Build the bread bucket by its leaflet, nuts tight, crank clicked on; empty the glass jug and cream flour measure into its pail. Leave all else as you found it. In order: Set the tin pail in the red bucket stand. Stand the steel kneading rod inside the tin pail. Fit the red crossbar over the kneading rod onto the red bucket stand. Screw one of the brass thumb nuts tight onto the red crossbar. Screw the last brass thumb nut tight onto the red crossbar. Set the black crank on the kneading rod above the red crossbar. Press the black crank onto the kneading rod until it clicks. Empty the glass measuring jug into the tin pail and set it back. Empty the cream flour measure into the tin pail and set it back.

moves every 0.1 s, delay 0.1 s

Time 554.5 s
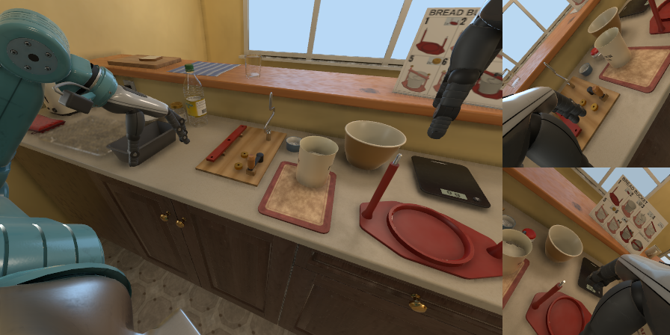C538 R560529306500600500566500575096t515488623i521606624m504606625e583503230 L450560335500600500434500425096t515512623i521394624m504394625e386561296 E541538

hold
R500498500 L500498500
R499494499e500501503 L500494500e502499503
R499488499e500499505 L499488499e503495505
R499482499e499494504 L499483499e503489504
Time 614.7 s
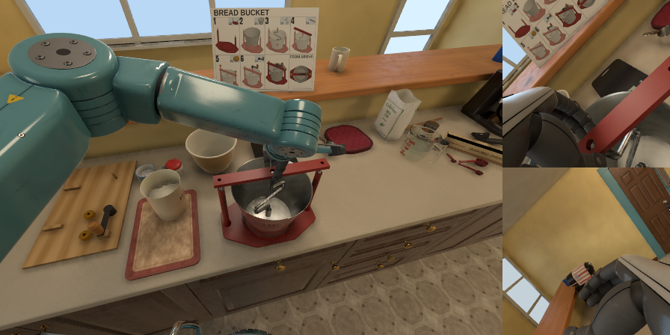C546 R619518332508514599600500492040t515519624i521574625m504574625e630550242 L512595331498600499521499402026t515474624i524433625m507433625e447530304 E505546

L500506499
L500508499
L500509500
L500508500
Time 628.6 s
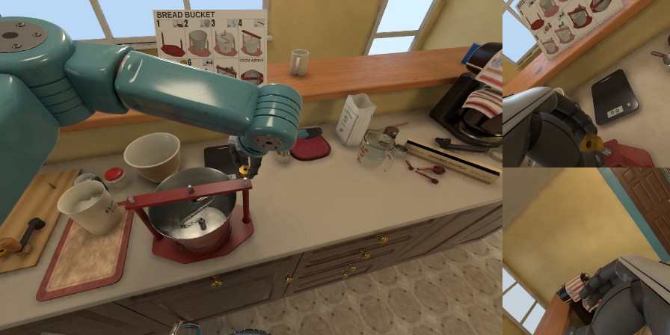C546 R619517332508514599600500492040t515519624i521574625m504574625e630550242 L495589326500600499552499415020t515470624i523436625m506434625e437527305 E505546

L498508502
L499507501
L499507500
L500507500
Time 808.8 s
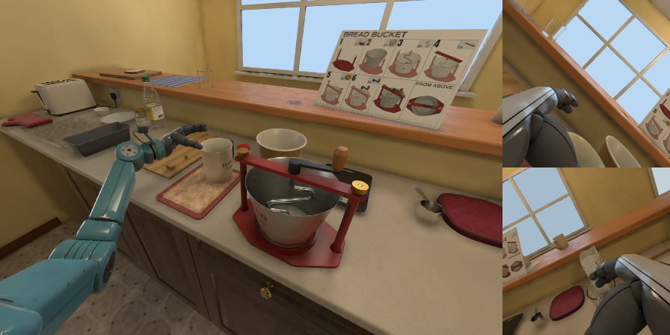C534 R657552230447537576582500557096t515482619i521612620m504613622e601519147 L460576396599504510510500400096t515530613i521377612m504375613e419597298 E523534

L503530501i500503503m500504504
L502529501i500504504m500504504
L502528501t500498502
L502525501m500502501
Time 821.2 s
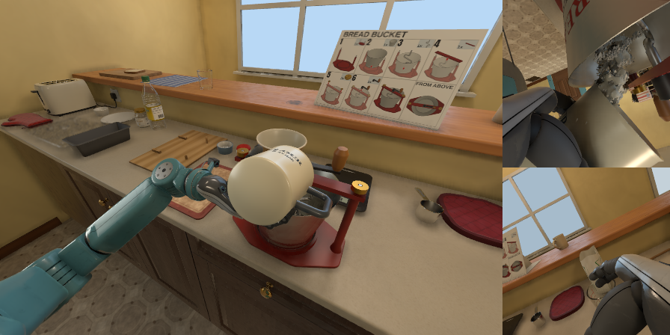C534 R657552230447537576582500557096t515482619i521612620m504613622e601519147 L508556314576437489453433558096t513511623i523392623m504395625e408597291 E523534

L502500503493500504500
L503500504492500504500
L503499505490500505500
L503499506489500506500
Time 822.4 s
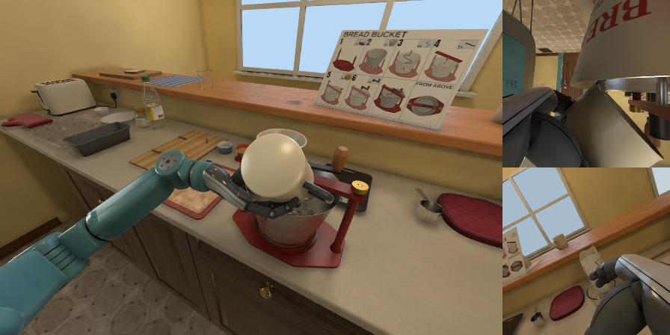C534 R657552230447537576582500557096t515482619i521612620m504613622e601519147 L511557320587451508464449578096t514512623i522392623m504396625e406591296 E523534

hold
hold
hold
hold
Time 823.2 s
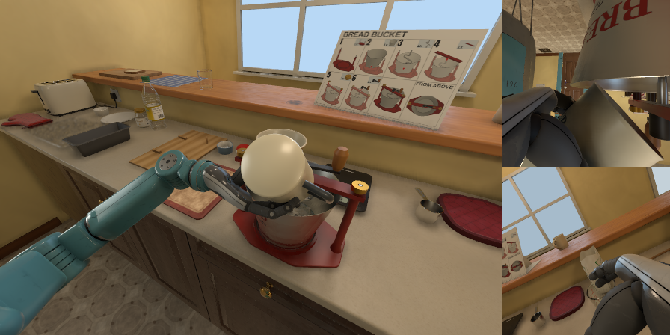C534 R657552230447537576582500557096t515482619i521612620m504613622e601519147 L511557320587451508464448578096t514512623i522392623m504396625e406591296 E523534

hold
hold
hold
hold
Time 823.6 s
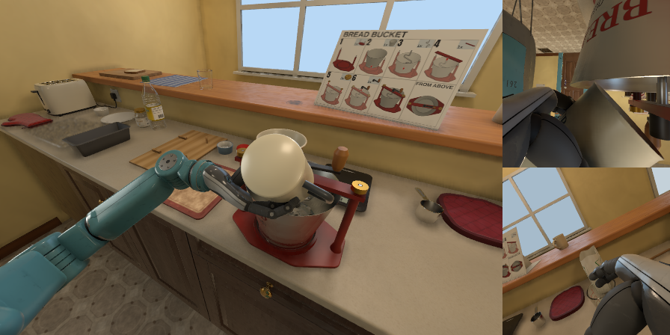C534 R657552230447537576582500557096t515482619i521612620m504613622e601519147 L511557320587451508464448578096t514512623i522392623m504396625e406591296 E523534

hold
hold
hold
hold
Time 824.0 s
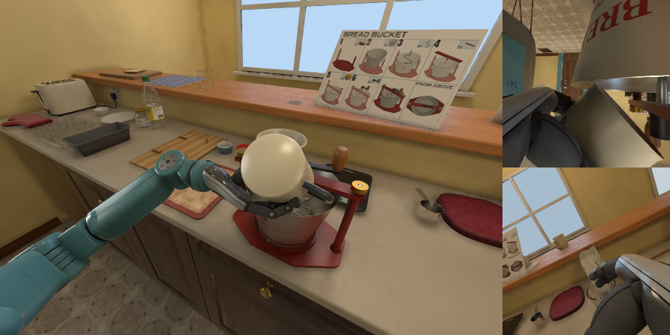C534 R657552230447537576582500557096t515482619i521612620m504613622e601519147 L511557320587451508464448578096t514512623i522392623m504396625e406591296 E523534

hold
hold
hold
L499500498504500497500
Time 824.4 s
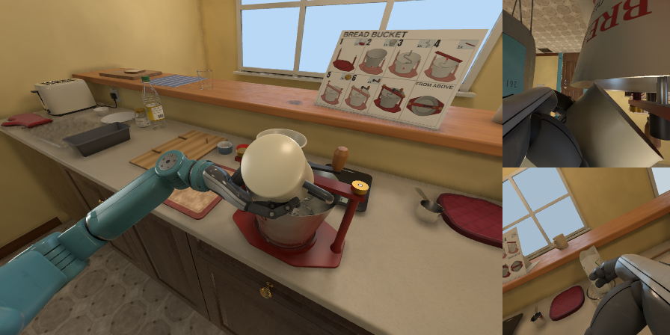C534 R657552230447537576582500557096t515482619i521612620m504613622e601519147 L511557320587451508464448578096t514512623i522392623m504396625e406591296 E523534

L498499495509500495500
L496499491514499492500
L495498489519499489500
L494499487523500487500
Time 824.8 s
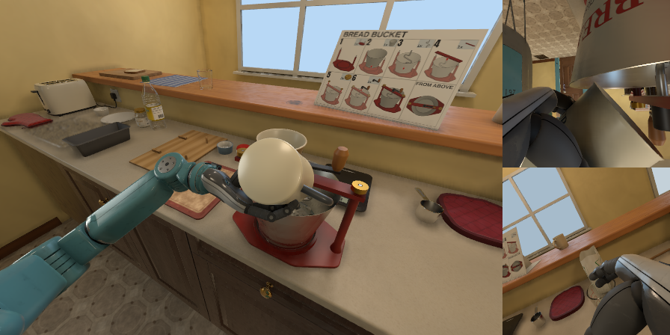C534 R657552230447537576582500557096t515482619i521612620m504613622e601519147 L510557318583445502460442571096t514512623i522392623m504396625e406594294 E523534

L493499487525500486500
L493498488525500486500
L494498489525500486500
L495498490525500485500
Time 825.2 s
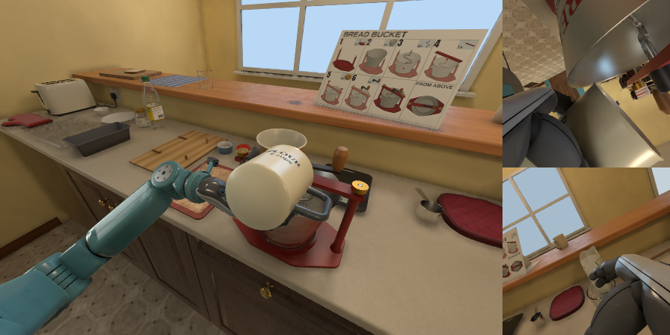C534 R657552230447537576582500557096t515482619i521612620m504613622e601519147 L507556312572433481448430549096t514512623i522392623m504396625e408599289 E523534

L496498491525500485500
L497498492526500486500
L497498494526500486500
L497498495525500486500
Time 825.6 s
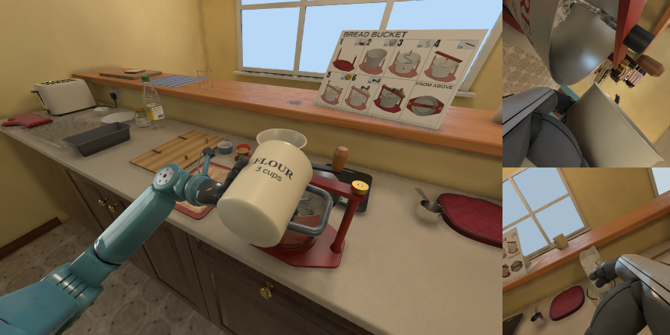C534 R657552230447537576582500557096t515482619i521612620m504613622e601519147 L504556307555432452431430519096t514512623i522392623m504396625e415604288 E523534

L497499495525500486500
L497501494525500486500
L496503492525500486500
L494499489526498487500
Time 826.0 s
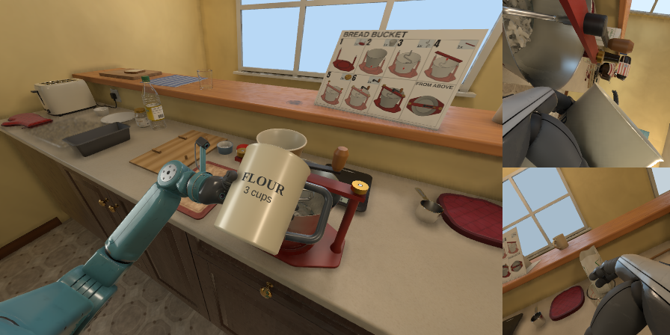C534 R657552230447537576582500557096t515482619i521612620m504613622e601519147 L502556304543444429418443495096t513512623i522392623m504396625e420607288 E523534

L492493488526495489500e503503498
L488482492524490492500
L484474501522486495500
L482473520520483497500
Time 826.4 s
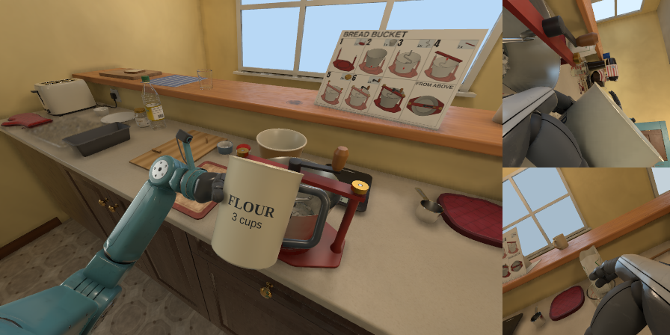C534 R657552230447537576582500557096t515482619i521612620m504613622e601519147 L498553300544467417413462469096t513512623i522392623m504396625e418605288 E523534

L481477536519482498500
L480479545518482498500
L480480546518481497500
L480481546518481497500
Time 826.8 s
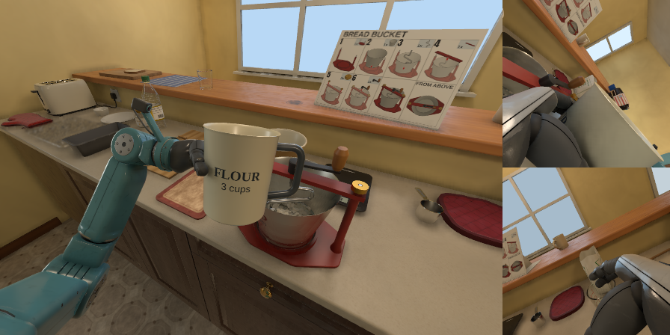C534 R657552230447537576582500557096t515482619i521612620m504613622e601519147 L492545312562486423422475442096t513512623i522392623m504396625e414599293 E523534

L481483547517481498500
L481486548514481499500
L482491549510481499500
L484497550506481499500
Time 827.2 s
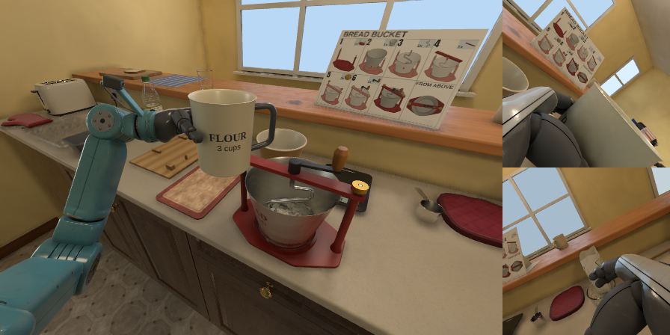C534 R657552230447537576582500557096t515482619i521612620m504613622e601519147 L484539333581501441441494420096t513512623i522392623m504396625e412593298 E523534

L486502551503482499500
L486505551501482499500
L487506550499482499500
L487507550499482499500
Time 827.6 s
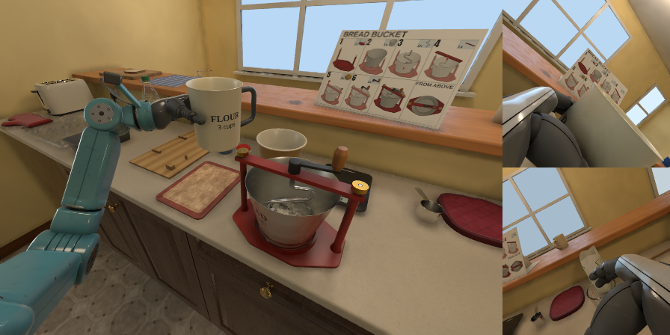C534 R657552230447537576582500557096t515482619i521612620m504613622e601519147 L478539355593503464464500407096t513512623i522392623m504396625e411590300 E523534

L487507551499482499500
L488507551499482499500
L488507550499483499500
L489512547499483499500
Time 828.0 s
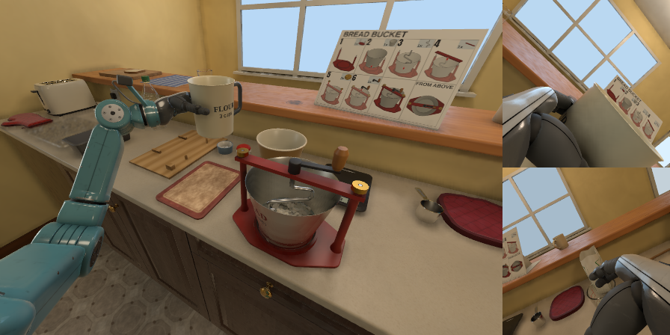C534 R657552230447537576582500557096t515482619i521612620m504613622e601519147 L473541377599501488488499401096t513512623i522392623m504396625e413588303 E523534

L490520543499484499500
L494531532499488499500
L497539520500493499500
L499545509
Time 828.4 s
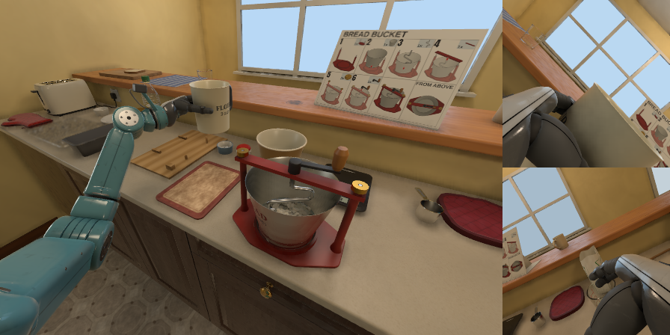C534 R657552230447537576582500557096t515482619i521612620m504613622e601519147 L468551396600500510510499400096t513512623i522392623m504396625e418589304 E523534

L500545502
L501546500
L501546499
L500546499
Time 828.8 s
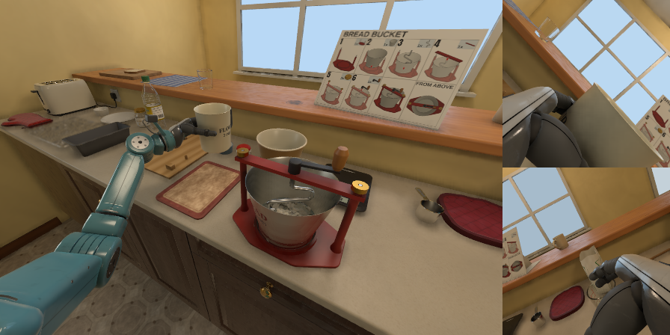C534 R657552230447537576582500557096t515482619i521612620m504613622e601519147 L468570398599499511511499401096t513512623i522392623m504396625e421597299 E523534

L500545500
L500540500500499500500
L501534499
L501525499
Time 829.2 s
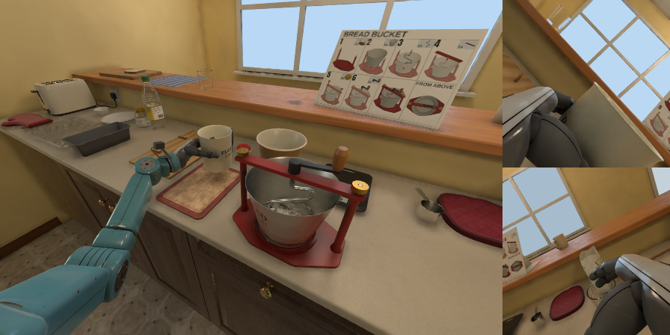C534 R657552230447537576582500557096t515482619i521612620m504613622e601519147 L468586398599499512512499401096t513512623i522392623m504396625e424601297 E523534

L501517500
L500513500
L500511500
L500507500
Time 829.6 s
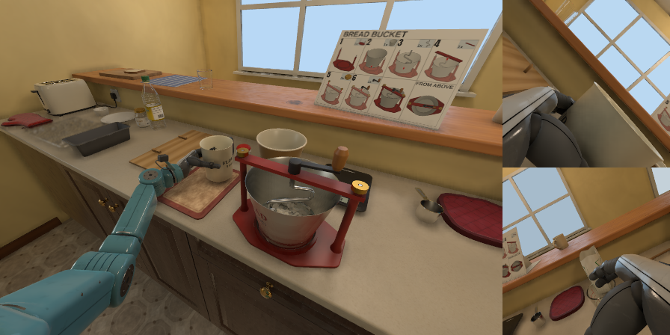C534 R657552230447537576582500557096t515482619i521612620m504613622e601519147 L468595398599499512512499401096t513512623i522392623m504396625e427602296 E523534

hold
hold
Lt502463504i499524506m500512501
Lt501488503i499508503m500504501
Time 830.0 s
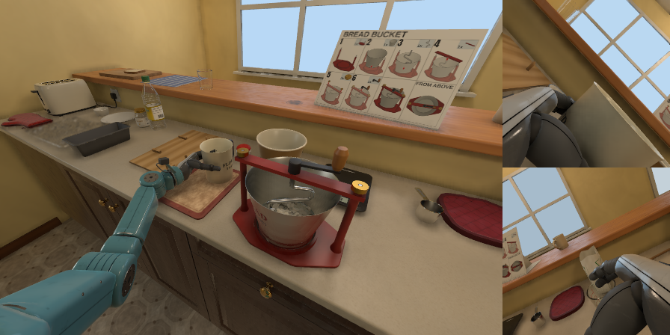C534 R657552230447537576582500557096t515482619i521612620m504613622e601519147 L468597398599499512512499401096t514512623i522392623m504396625e427602296 E523534

Lt500501500i500501500m500499500
Li500502500m500498500
Lt500499500i500500499
Lt500499500i500498498m500498499
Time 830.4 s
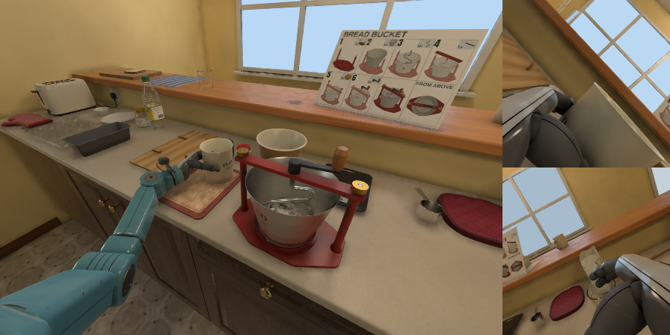C534 R657552230447537576582500557096t515482619i521612620m504613622e601519147 L468597398599499512512499401096t513516621i522390622m504394625e427602296 E523534

Lt501503499i500494497m500495498
Lt501512494i500489493m500489494
Lt501512493i500489492m500488493
Lt500507495i499493495
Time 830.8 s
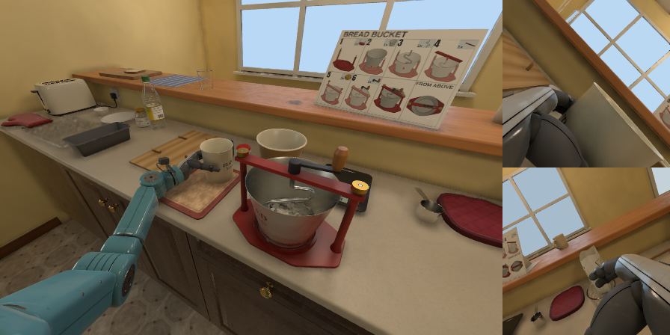C534 R657552230447537576582500557096t515482619i521612620m504613622e601519147 L468597398599499512512499401096t514519620i522385619m504389623e427602296 E523534

Li499499499
L496499500500501501500t501500499i500502502
L489498499500501503500t501500500i500503502
L484493499501501503500
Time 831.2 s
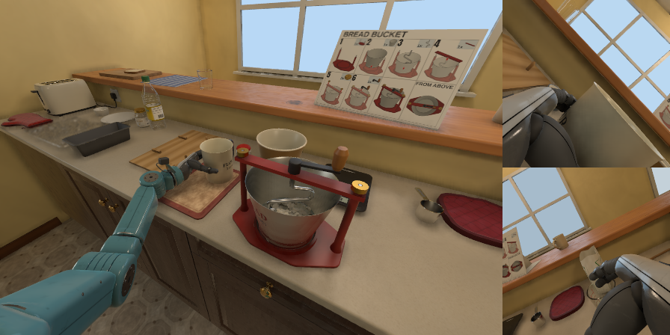C534 R657552230447537576582500557096t515482619i521612620m504613622e601519147 L468597398599500512512499401096t514526615i521379615m504380617e427602296 E523534

L484486499501501503500
L488476499500501502500
L491466499
L493460499
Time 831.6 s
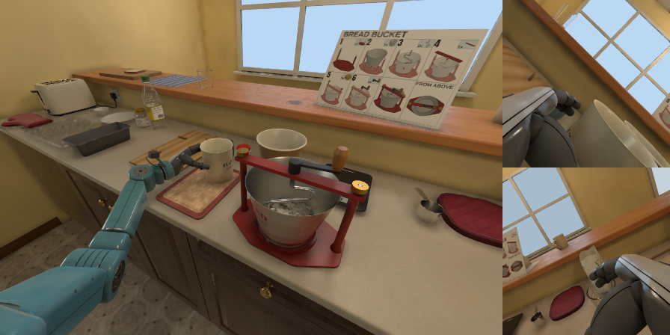C534 R657552230447537576582500557096t515482619i521612620m504613622e601519147 L461589397599504510510500401096t515526616i521381616m504380617e420599297 E523534

L493457499
L490458499
L483460498
L475463497
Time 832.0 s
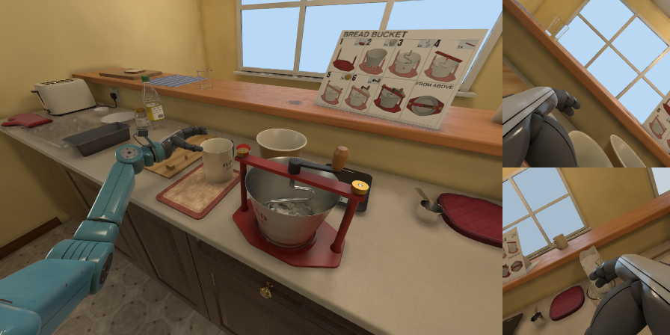C534 R657552230447537576582500557096t515482619i521612620m504613622e601519147 L458574397599504510510500401096t515526616i521381616m504380617e416595299 E523534

L469467496
L471474496
L477481497
L487488499
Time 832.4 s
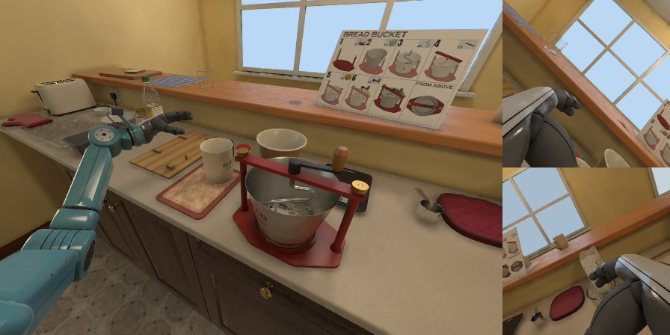C534 R657552230447537576582500557096t515482619i521612620m504613622e601519147 L446559395599504510510500401096t515526616i521381616m504380617e408588300 E523534

L494495500
L499499500
hold
hold
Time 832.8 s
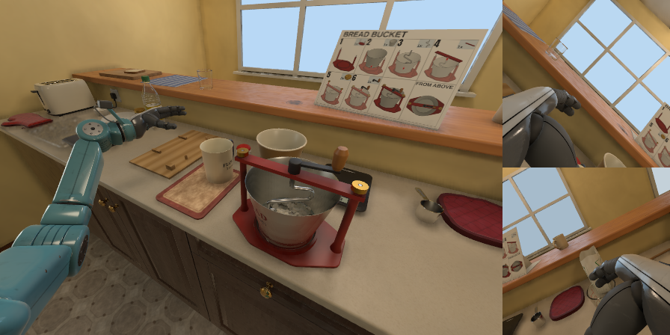C534 R657552230447537576582500557096t515482619i521612620m504613622e601519147 L444557395599504510510500401096t515526616i521381616m504380617e407587300 E523534

hold
hold
hold
hold
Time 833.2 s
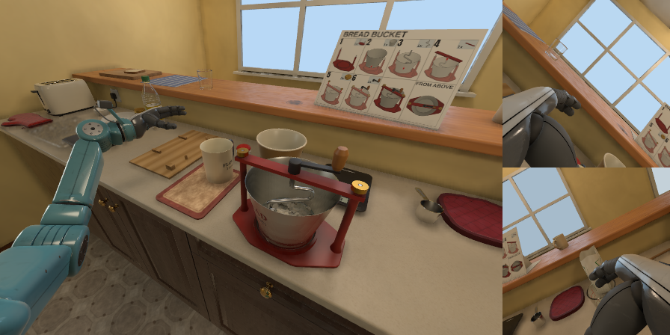C534 R657552230447537576582500557096t515482619i521612620m504613622e601519147 L444557395599504510510500401096t515526616i521381616m504380617e408587300 E523534

hold
hold
hold
hold
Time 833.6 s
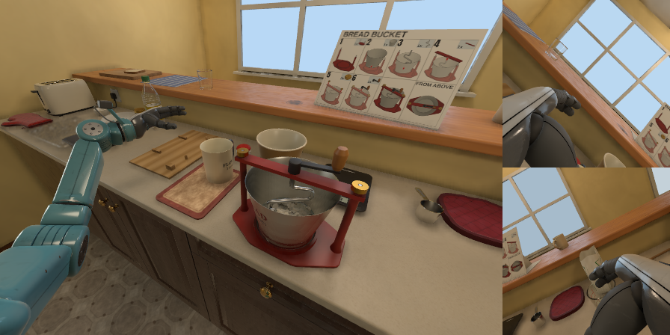C534 R657552230447537576582500557096t515482619i521612620m504613622e601519147 L444557395599504510510500401096t515526616i521381616m504380617e408587300 E523534

hold
hold
hold
hold
